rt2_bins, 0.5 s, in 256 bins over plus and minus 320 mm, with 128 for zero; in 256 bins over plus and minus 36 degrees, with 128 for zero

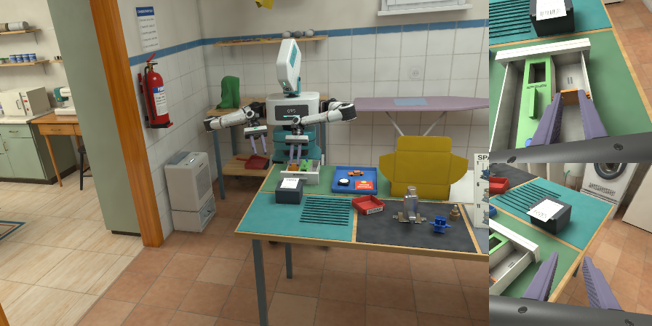R 496 -144 158, 77 28 -57, 34 -94 0, 42. L 430 34 65, 70 -6 -71, -8 -100 1, 27. Base. Camera 2432 240 907, -90 -22 -38, -20 97 -9

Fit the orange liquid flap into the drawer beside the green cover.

0 128 128 128 128 128 128 170 128 128 127 129 126 128 254 128 128 128
